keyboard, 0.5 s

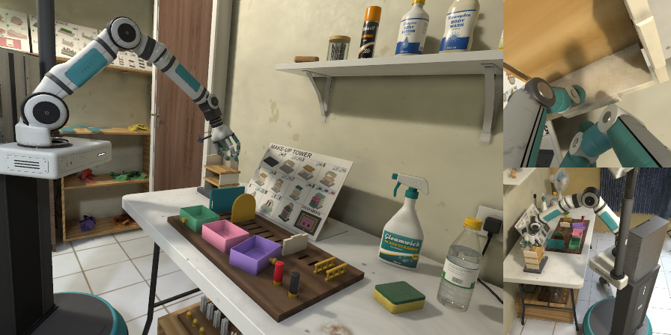R -75 227 1313, 44 89 11, 67 -40 62, 30, tips 0 -16 146, -20 7 93, 16 22 146, -16 21 147, -76 -25 146. Base. Camera 1153, 2 20 98, 100 -10 0

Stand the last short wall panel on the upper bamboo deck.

> d27 r20 s61 k7 q10 j3
